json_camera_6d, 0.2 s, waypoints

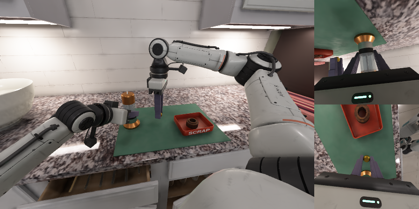R 8 41 499, 0 88 48, -23 47 -85, 25. L -123 37 515, 26 3 97, -96 -14 26, 52. Base. Head -46 29. Camera 351, 0 -88 -48
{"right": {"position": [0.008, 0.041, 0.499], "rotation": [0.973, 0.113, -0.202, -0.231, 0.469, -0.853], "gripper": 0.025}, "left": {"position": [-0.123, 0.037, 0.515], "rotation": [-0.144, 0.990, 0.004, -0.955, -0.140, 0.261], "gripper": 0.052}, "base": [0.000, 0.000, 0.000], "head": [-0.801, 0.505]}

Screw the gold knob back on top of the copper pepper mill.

{"right": {"position": [-0.006, 0.008, 0.483], "rotation": [0.987, -0.076, 0.139, 0.158, 0.475, -0.865], "gripper": 0.000}, "left": {"position": [-0.123, 0.039, 0.516], "rotation": [-0.142, 0.990, 0.002, -0.955, -0.137, 0.261], "gripper": 0.040}, "base": [0.000, 0.000, 0.000], "head": [-0.801, 0.505]}
